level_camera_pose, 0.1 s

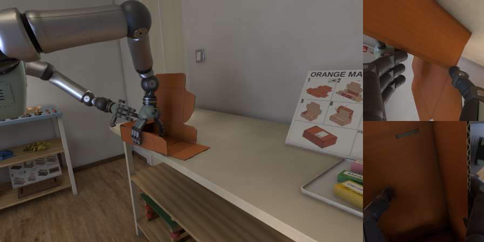R -161 299 918, -11 99 -9, -81 -14 -57, 96, tips 0 -57 144, 23 53 147, 0 56 147, -23 55 146. L -241 230 1080, 84 23 -50, 39 39 84, 72, tips 0 52 147, 23 -33 145, 0 -38 146, -23 -38 146. Base. Camera 326, -2 24 97, 100 7 0
R460575479489599491419486443096t500500500i500500500m500500500r500500500 L440557520584523450539539584072t500500500i500500500m500500500r500500500 B500500500

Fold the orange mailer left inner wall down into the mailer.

R459576479486598489420482443095t500502501m500499500r500497501 L440558520584523451538539584083t500513499i500502500
